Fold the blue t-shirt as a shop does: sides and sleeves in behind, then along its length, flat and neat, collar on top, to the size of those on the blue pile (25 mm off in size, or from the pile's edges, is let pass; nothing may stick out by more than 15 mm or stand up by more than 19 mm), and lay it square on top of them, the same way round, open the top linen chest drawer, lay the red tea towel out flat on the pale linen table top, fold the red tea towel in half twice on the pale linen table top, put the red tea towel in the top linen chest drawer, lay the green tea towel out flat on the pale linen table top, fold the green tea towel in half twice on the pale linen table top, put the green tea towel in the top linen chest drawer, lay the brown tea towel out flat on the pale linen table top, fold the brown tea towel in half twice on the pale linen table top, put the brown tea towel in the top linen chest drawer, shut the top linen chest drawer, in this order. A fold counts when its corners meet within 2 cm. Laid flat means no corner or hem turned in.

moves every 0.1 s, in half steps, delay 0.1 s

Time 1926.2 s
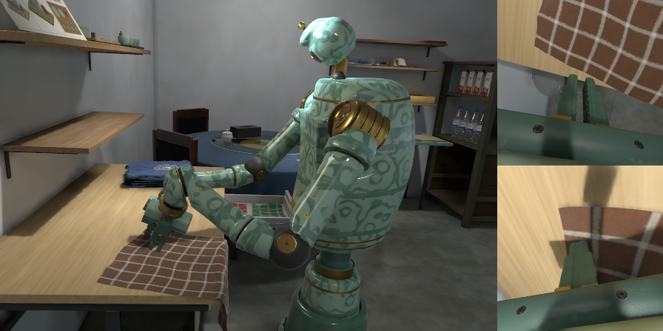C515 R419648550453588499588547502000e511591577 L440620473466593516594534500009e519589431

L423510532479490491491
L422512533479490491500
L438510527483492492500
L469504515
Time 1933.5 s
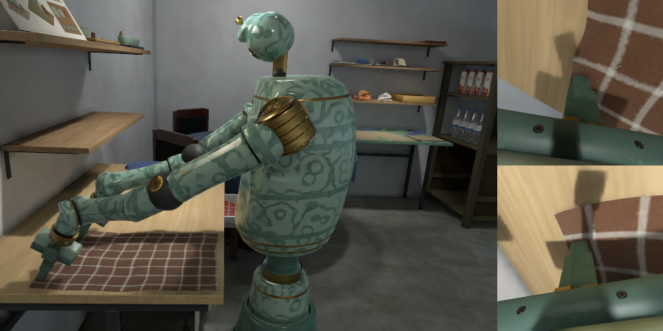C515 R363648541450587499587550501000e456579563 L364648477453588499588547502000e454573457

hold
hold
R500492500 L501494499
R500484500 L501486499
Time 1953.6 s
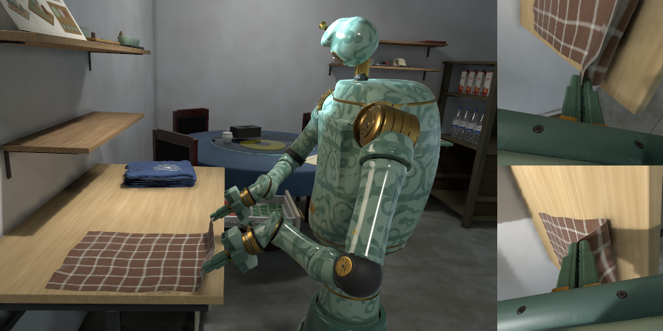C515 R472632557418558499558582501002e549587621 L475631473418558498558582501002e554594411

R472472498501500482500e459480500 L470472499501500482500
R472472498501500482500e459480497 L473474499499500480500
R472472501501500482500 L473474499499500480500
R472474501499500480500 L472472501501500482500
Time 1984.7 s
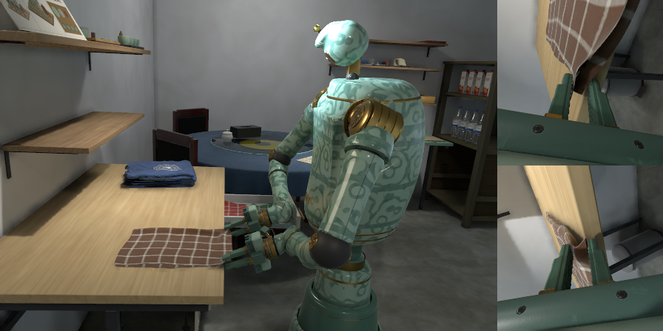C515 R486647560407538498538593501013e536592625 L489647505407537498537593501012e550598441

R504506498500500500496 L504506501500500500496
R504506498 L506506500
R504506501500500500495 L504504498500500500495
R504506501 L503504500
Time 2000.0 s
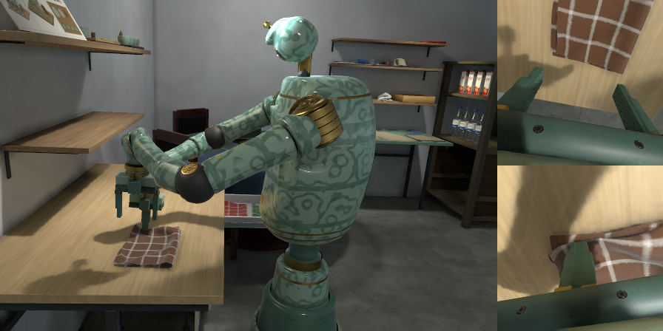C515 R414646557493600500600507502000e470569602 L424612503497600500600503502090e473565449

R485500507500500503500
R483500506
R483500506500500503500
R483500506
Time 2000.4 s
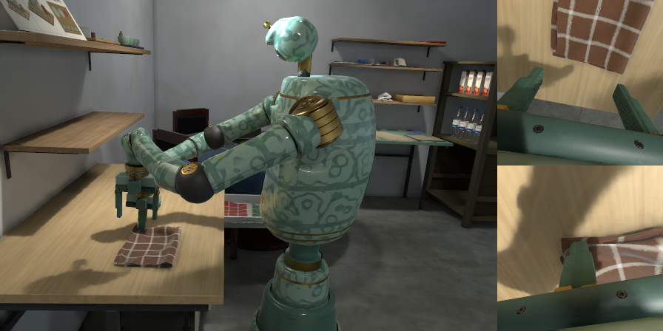C515 R411646559492600500600508502000e470568600 L424612503497600500600503502090e473565449

R485500507
R486500506500500503500
R487498505
R490498504
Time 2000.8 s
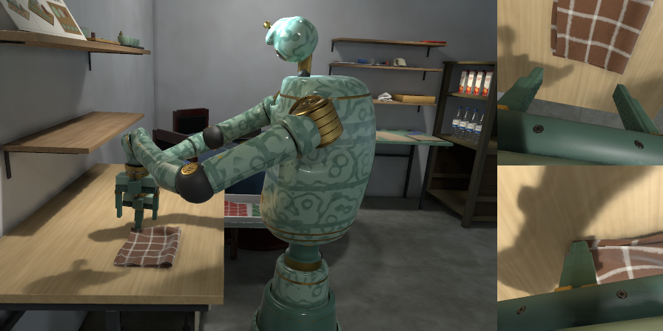C515 R408646560490600500600510502000e469568598 L424612503497600500600503502090e473565449

R492498503
hold
R496498502
hold
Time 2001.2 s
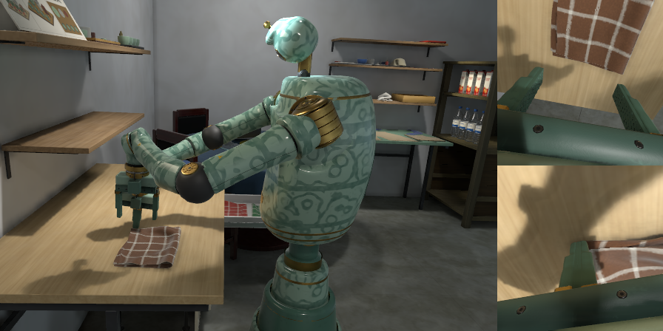C515 R406646561490600500599510502000e469568597 L424612503497600500600503502090e473565449

R499498501
R500492500
R500484500
R501476501
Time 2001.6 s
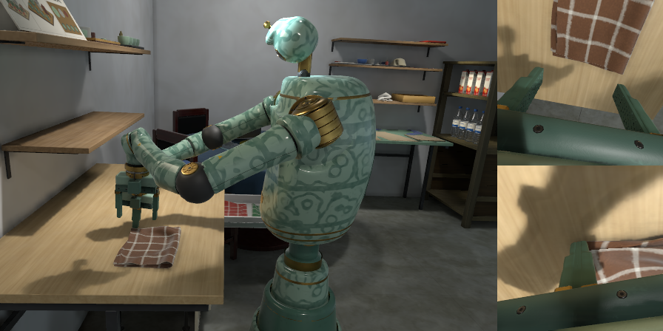C515 R405645561490600500599510502000e469567598 L424612503497600500600503502090e473565449

R503470500500500500515
R504468498
R506468500500500497528
R510466498
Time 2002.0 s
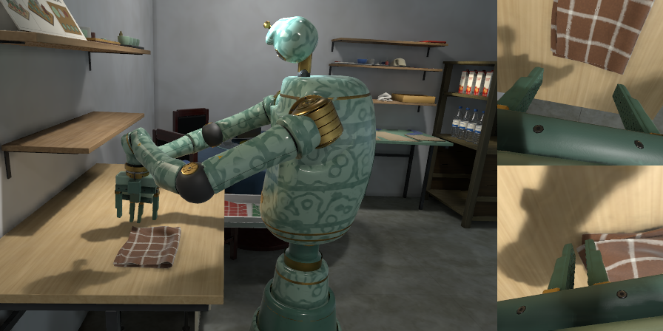C515 R406639561490599500599510502028e468565602 L424612503497600500600503502090e473565449

R515462495500500497515
R521462495500500497500
R525460494501500496515
R527458495501500496500e495476523
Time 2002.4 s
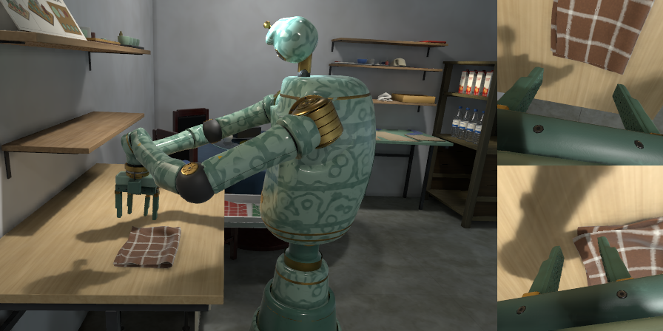C515 R409631560492600500600508502058e468562606 L424612503497600500600503502090e473565449

R530454492500500494515
R535452492
R538450489498500496515
R541448489500500494500
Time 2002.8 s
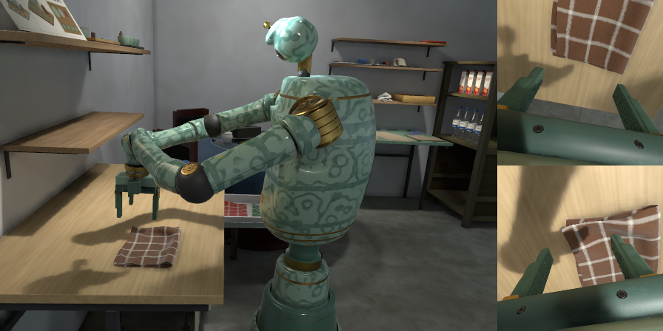C515 R416622558494600500600506502088e467557612 L424612503497600500600503502090e473565449

R541450489
R527468492
R511488497
hold
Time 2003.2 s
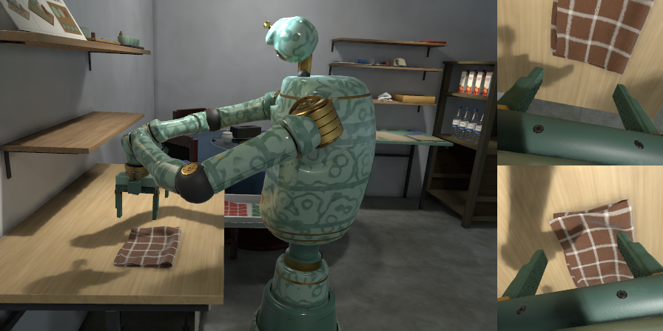C515 R422613556496600500600504502090e467553615 L424612503497600500600503502090e473565449

hold
R486516503500500500482
R472532506500500500464
R466538507
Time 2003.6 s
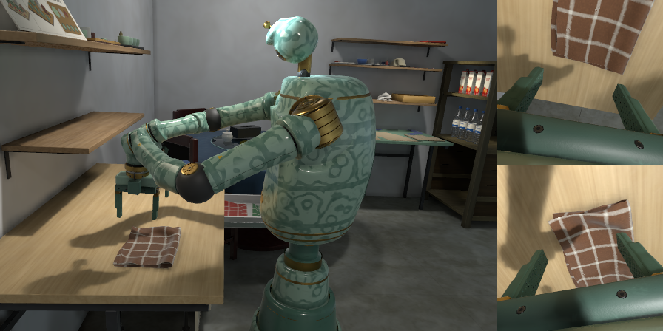C515 R420616557496600500600504502067e467555613 L424612503497600500600503502090e473565449

R468538505500500500482
R470536505
R473536505499500501483
R476536505
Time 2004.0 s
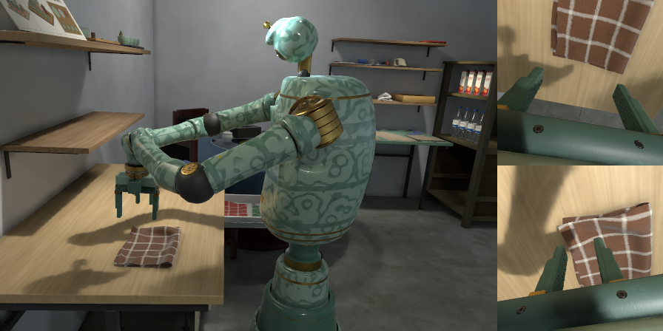C515 R413624558497600500600503502022e467559607 L424612503497600500600503502090e473565449

R482536505501500501482
R487536502
R492534500
R494532500
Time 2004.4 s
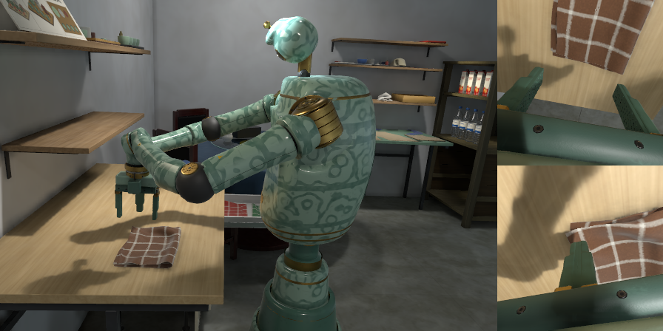C515 R410631559497600500600503502000e467562602 L424612503497600500600503502090e473565449

R499534501499500501500
R500534500
R500532500
R500528500
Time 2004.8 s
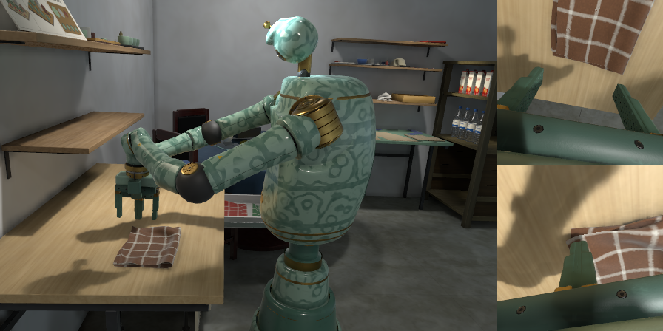C515 R409639559497600500600503502000e468565599 L424612503497600500600503502090e473565449

R500524500
R501522499
R500520500
R500518500
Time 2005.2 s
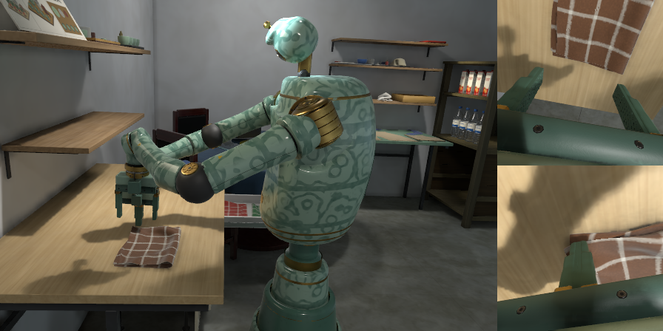C515 R409644559497600500600503502000e469567596 L424612503497600500600503502090e473565449

R500516500
R500512500
R500508500
hold
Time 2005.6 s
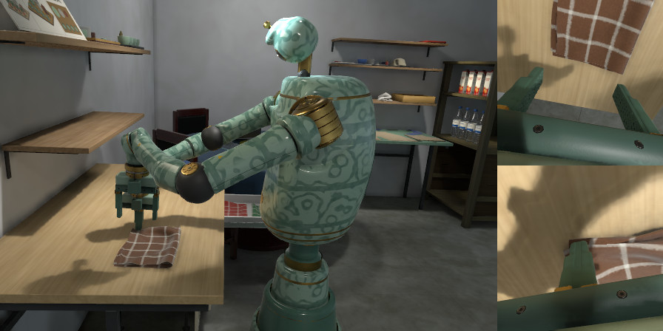C515 R409647559497600500600503502000e469568594 L424612503497600500600503502090e473565449

hold
R503500500
hold
hold
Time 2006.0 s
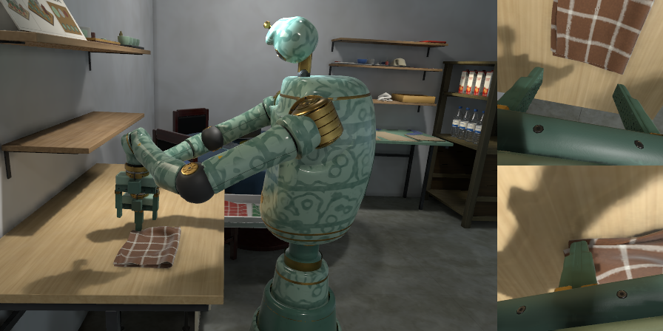C515 R409648559497600500600503502000e469568594 L424612503497600500600503502090e473565449

R500500500
hold
hold
R501490501
R501482501
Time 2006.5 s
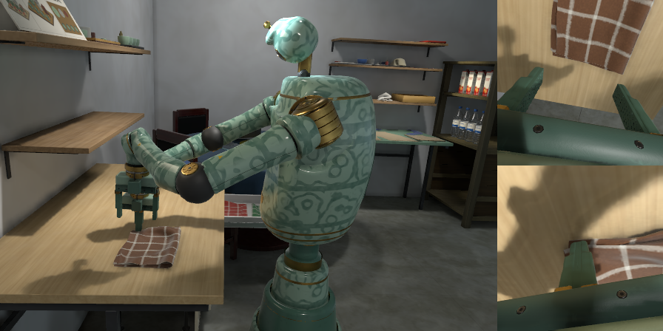C515 R409648559497600500600503502000e469568595 L424612503497600500600503502090e473565449

R500476500
R500474500
R501470499
R503468500500500500518
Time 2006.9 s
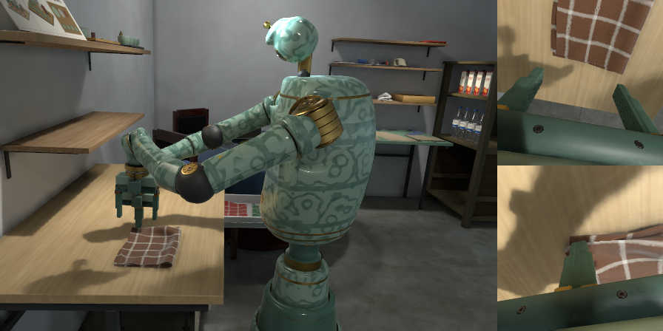C515 R409643559496600500600504502000e469566598 L424612503497600500600503502090e473565449

R504466501
R507462498500500500534
R511460497
R517456497500500500518e494478527
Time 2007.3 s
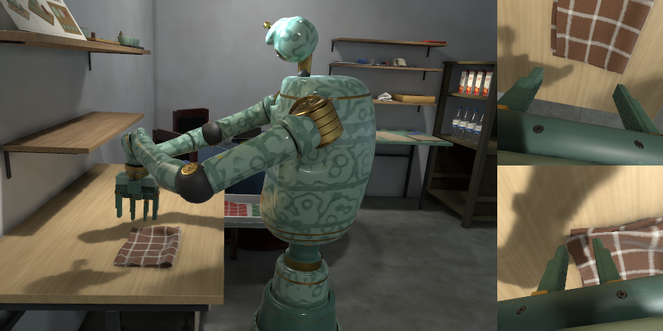C515 R410635559496600500600504502036e468564603 L424612503497600500600503502090e473565449

R523454497
R527450495500500497518
R532448495500500497500
R532444495500500500518
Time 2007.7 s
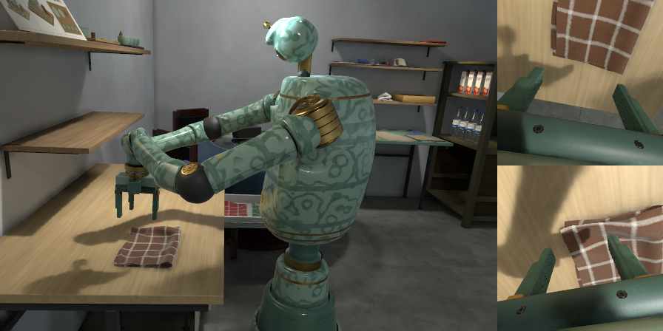C515 R415625558496600500600504502072e467559609 L424612503497600500600503502090e473565449

R537442493
R537444493500500497500
R525466497
R510488498
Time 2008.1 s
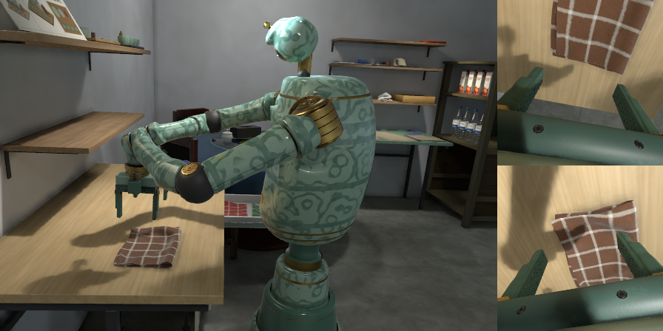C515 R421614556496600500600504502090e467554614 L424612503497600500600503502090e473565449

hold
hold
R504500487500516500503 L512498487
R506500473500530500504 L522498474500500500497
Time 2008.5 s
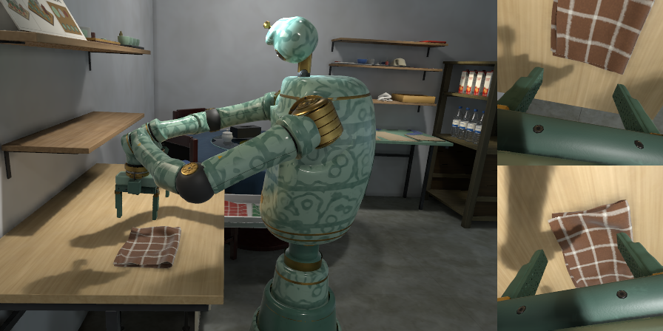C515 R422614556497600500600503500091e467554614 L424612503497600500600503502090e474565448

R508502466499536499500 L523500467
R508504466499538499500 L523500467500500497500
R508508472499538499500 L523500470
R506510473499538499505 L523500470
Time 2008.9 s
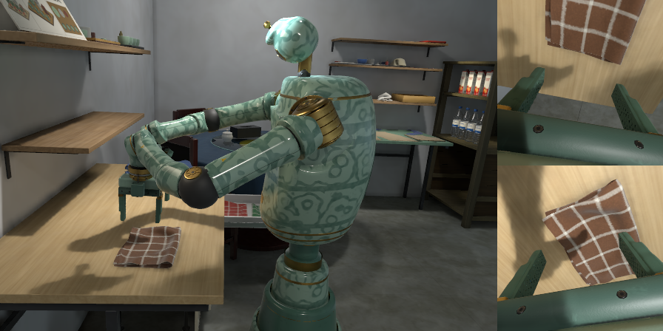C515 R423614549497600500596503474094e465553609 L429612496497600500600503502087e477565440

R508512472499538499500 L525500468
R508512472499538499500 L525500468500500497497
R508514474499538499500 L525500468
R507516479499536499504 L522500468500500497497
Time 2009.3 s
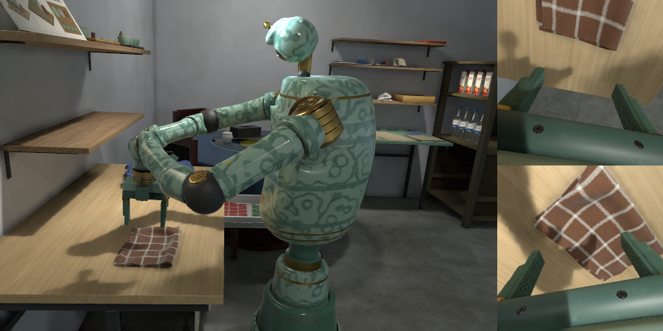C515 R425617543498600500585502447099e464554604 L434612489498600500600502502084e480565433

R507518479499536499500 L522498468
R505518477499536499500 L523498470
R505520477499536499500 L523500470
R507520479499538499505 L525500468500500497497
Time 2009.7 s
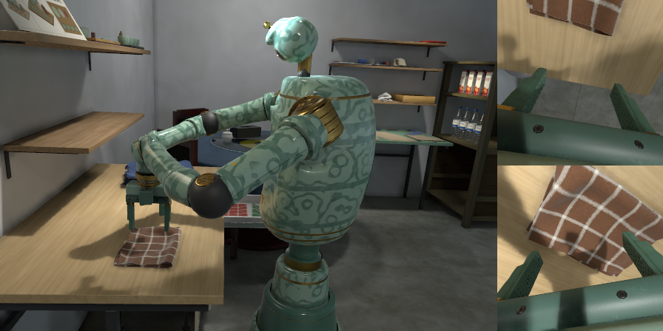C515 R426621539499600500568501427103e464556599 L439612483499600500600501502083e485565426

R507522481499538499500 L525500468
R505522483500538500500 L522500471
R505522483500538500500 L514498483
R505522483499536499500 L504498493
